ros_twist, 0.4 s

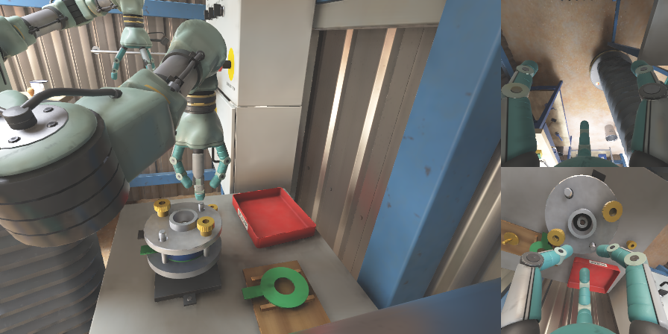R 408 -358 202, 0 1 -100, 44 90 1, 42, tips 0 -29 147, 25 15 146, -25 14 147. L 438 221 329, 0 0 -100, 21 -98 0, 142, tips 0 82 147, 71 -41 147, -71 -41 147. Base. Camera 235 -782 462, 51 74 -43, 84 -54 5

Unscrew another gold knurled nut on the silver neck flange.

right_twist: {linear: {x: -0.023, y: -0.086, z: -0.060}, angular: {x: 0.01, y: 0.00, z: -0.94}}
right_gripper: {position: 0.041}
right_thumb: {thumb_x: 0.000, thumb_y: 0.000, thumb_z: 0.000}
right_index: {index_x: 0.000, index_y: 0.000, index_z: 0.000}
right_middle: {middle_x: 0.000, middle_y: 0.000, middle_z: 0.000}
left_twist: {linear: {x: 0.000, y: -0.001, z: 0.000}, angular: {x: 0.00, y: 0.00, z: 0.00}}
left_gripper: {position: 0.142}
left_thumb: {thumb_x: 0.000, thumb_y: 0.000, thumb_z: 0.000}
left_index: {index_x: 0.000, index_y: 0.000, index_z: 0.000}
left_middle: {middle_x: 0.000, middle_y: 0.000, middle_z: 0.000}
cmd_vel: {linear: {x: 0.000, y: 0.000}, angular: {z: 0.000}}
